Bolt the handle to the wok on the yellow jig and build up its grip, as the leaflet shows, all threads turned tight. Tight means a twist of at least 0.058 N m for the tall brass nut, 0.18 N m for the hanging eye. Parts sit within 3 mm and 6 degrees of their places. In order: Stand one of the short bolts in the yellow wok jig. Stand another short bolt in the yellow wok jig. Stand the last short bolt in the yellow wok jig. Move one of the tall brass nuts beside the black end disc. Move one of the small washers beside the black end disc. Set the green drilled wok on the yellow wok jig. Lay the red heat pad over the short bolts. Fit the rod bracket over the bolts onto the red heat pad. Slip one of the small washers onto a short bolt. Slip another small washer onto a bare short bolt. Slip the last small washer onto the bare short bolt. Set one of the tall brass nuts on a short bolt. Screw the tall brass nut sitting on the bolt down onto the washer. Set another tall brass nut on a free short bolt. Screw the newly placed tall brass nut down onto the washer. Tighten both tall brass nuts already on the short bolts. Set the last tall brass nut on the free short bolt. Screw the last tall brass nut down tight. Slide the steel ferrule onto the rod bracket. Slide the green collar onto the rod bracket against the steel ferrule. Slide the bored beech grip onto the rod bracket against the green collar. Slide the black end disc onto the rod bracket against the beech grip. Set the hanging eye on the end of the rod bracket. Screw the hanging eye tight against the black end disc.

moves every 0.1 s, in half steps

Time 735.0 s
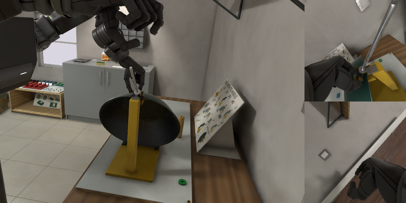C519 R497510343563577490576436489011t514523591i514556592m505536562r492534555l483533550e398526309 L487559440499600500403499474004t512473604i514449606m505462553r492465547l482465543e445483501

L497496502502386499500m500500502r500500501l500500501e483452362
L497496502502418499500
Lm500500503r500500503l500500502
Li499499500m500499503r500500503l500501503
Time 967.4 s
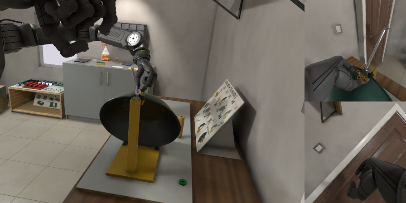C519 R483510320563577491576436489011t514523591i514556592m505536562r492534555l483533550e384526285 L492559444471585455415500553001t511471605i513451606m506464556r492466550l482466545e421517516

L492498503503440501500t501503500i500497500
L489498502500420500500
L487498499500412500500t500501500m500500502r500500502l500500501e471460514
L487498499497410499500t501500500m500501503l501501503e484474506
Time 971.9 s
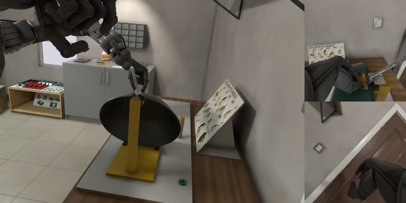C519 R483510320563577491576436489011t514523591i514556592m505536562r492534555l483533550e384526285 L491559444513585449403500476005t511474604i513448605m505464561r492466554l482466547e415511519

hold
hold
L497500499t501496500i500504500m500499501r500500502l501501502
L499502498
Lt501496500
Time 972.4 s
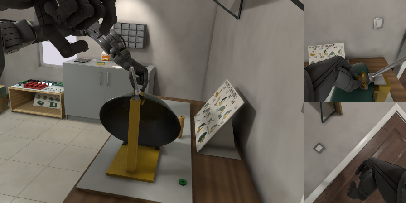C519 R483510320563577491576436489011t514523591i514556592m505536562r492534555l483533550e384526285 L491559444513585449403500475002t512471604i513450605m505463562r492466555l482467549e415511519

L499502498500504500500t501499500i500501500
L500502500500530500500t501495498i501505498m500500499r500500498l500500499
L502502499500560500500i501506498m500500497l500500498
L506500501500582500500t501494499i501508498r500500497
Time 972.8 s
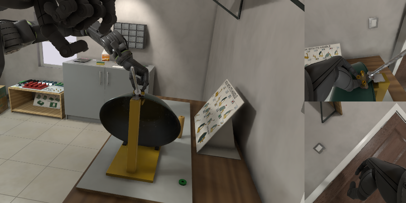C519 R483510320563577491576436489011t514523591i514556592m505536562r492534555l483533550e384526285 L491559443504585448401499490001t512470604i513451605m505463561r492466554l482467549e415512520

L508498502499592498500m500500497l501500498
L509498499499594498500m500500497r500500498l501499498
L507498496496590498500t500494498r500500498
L503498493494566499500
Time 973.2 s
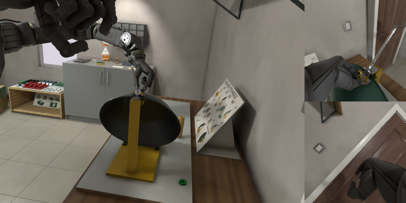C519 R483510320563577491576436489011t514523591i514556592m505536562r492534555l483533550e384526285 L492559444481586452406498535000t513470605i513452605m505463558r492466552l483467546e419516517

Lm500500498r500500498l500500498
L495498496497514499500
hold
hold
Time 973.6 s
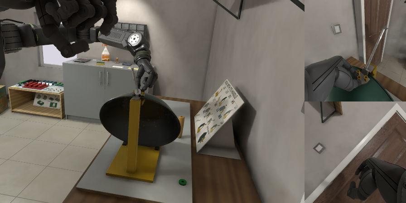C519 R483510320563577491576436489011t514523591i514556592m505536562r492534555l483533550e384526285 L492559444471585456417500555000t512470604i513452605m506463556r492466550l482467545e422519515

Li501505498m500500499r500499499l500499500
hold
L496498498
Lt501497499i501503499
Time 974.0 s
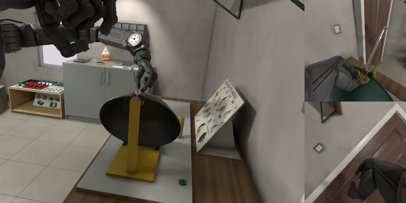C519 R483510320563577491576436489011t514523591i514556592m505536562r492534555l483533550e384526285 L492559444471585455417500555000t511470604i513452605m506463555r492465549l482466544e422519515

L496498498500498500500t500501500i500500501r500501500l500501500
L496496501500496500500i500499500m500500501
L496496501500494500500t500501500i499499500
L494496502502478499500t500502500i499498499e488482508
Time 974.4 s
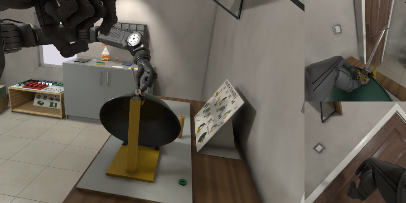C519 R483510320563577491576436489011t514523591i514556592m505536562r492534555l483533550e384526285 L492559444471585455416500554002t511472604i513451606m506463555r492466549l482467544e421519516

L494498502503452501500
L492498503503428501500i500498500
L488498501500414500500t501500500m500500501r500500501l500500501e466460520
L486498500499412498500m500501503r500500502l500500503e477474513
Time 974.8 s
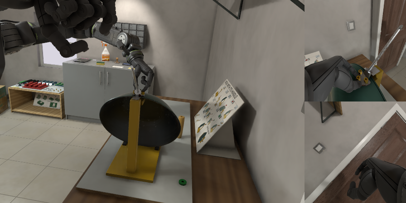C519 R483510320563577491576436489011t514523591i514556592m505536562r492534555l483533550e385527285 L492559444488586450402499522005t511473604i513449605m506463556r492466549l482467545e416513519

L487496499497410499500t501500500m500501504
L494494499498424497500t501500500m500501503r500500502l500500503
L500494500498452497500r500500502
L500496500498478497500m500500501
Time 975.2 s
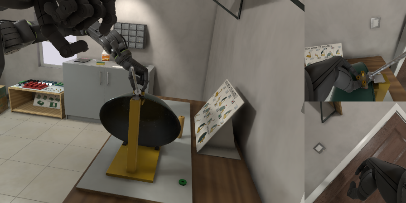C519 R483510320563577491576436489011t514523591i514556592m505536562r492534555l483533550e385526285 L491559444511585449402500478004t511473604i513448605m506464560r492466552l482467548e415511519

Lr500500502
hold
Lt502500500m500500501
Lt502498500i500503500m500500502r500500502l501501502
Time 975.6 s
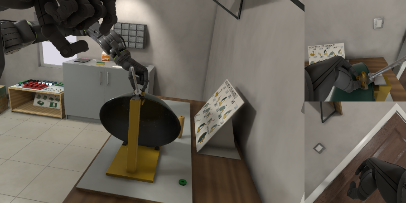C519 R483510320563577491576436489011t514523591i514556592m505536562r492534555l483533550e385526285 L491559444513585448403500475004t511473604i513448605m506464560r492466554l482467548e415511519

Lt501496500i500505500
L499500498i500505500
Lt501498500
L497502499500504500500t501497499i501505498r500500499l500499499
